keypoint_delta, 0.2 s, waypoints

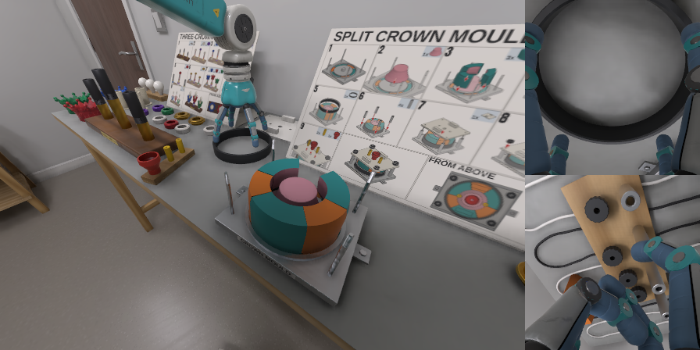R 710 141 -228, 0 100 0, 99 0 -15, 0, tips 0 22 81, 29 0 124, 0 -5 105, -25 0 124. L -56 202 444, 0 100 0, 85 0 52, 126, tips 0 73 123, 73 0 123, 0 -73 123, -73 0 123. Base. Head 11 38. Camera 251, 0 62 79, 100 0 0

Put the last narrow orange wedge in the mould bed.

R521506453499499501499499498t500501503i499500500m500495496r500500500 L500500500t500500500i500500500m500500500r500500500 B500500500
